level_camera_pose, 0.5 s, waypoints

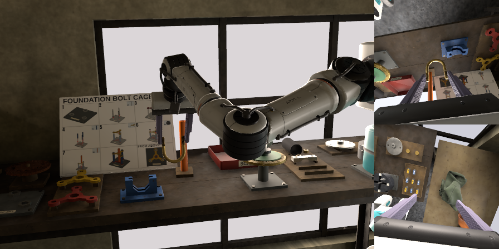R 997 147 1331, 0 100 0, 97 0 23, 128. L -50 293 1092, -8 85 51, -99 0 -15, 70. Base. Camera 471, -1 22 97, 100 3 0
R749537583500600500597500523128 L487573523492585551401500485070 B500500500

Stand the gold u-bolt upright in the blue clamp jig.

L461581519489572568401500484060
